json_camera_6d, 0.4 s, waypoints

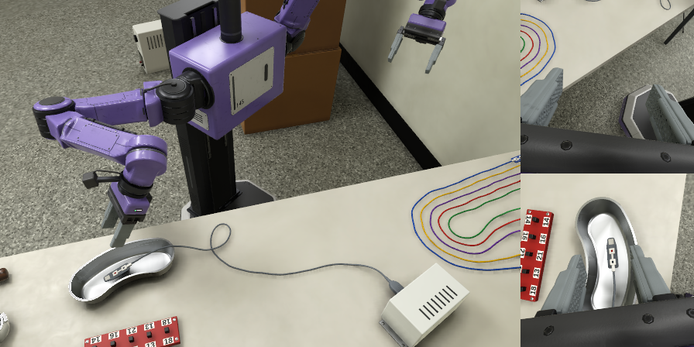R -326 131 856, -47 79 39, -55 -61 58, 50. L 412 -306 1060, -41 91 4, -86 -40 33, 94. Base. Camera 1672, 0 -68 -73
{"right": {"position": [-0.326, 0.131, 0.856], "rotation": [-0.691, -0.060, -0.721, -0.547, -0.608, 0.575], "gripper": 0.050}, "left": {"position": [0.412, -0.306, 1.060], "rotation": [-0.317, -0.105, -0.943, -0.856, -0.395, 0.332], "gripper": 0.094}, "base": [0.000, 0.000, 0.000]}

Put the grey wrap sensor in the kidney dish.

{"right": {"position": [-0.323, 0.122, 0.850], "rotation": [-0.692, -0.053, -0.720, -0.546, -0.613, 0.571], "gripper": 0.050}, "left": {"position": [0.412, -0.306, 1.060], "rotation": [-0.317, -0.105, -0.943, -0.856, -0.396, 0.332], "gripper": 0.094}, "base": [0.000, 0.000, 0.000]}
